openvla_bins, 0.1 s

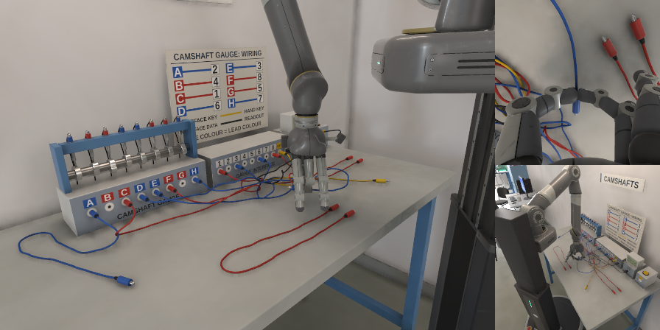R 159 64 908, 4 94 32, 0 32 -95, 0, tips 0 -12 158, 30 99 175, 0 9 161, -30 99 175. Base. Camera 1255, -4 -94 -33

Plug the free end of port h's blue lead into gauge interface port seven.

127 119 129 128 128 128 0 128 128 128 128 128 128 128 128 128 128 128 128 128 128 128
